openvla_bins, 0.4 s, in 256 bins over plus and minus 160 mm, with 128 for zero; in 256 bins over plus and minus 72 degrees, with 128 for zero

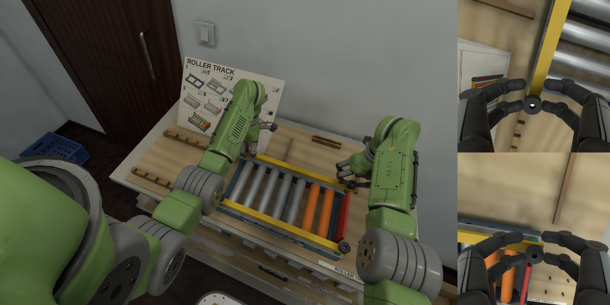R 410 93 754, 2 55 84, 98 17 -13, 23, tips 19 -21 130, 18 18 131, -18 21 131, -18 -19 131. L 79 -9 839, 9 62 78, -17 78 -60, 23, tips 19 20 131, 18 -18 131, -18 -22 131, -18 19 131. Base. Head 24 52. Camera 1638, 0 -61 -79

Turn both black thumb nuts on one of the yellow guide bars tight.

137 135 123 128 183 199 29 128 129 127 128 124 126 128 122 127 128 133 127 120 136 122 128 183 199 3 128 121 124 128 141 121 128 143 121 128 116 121 128 128 128 128 128
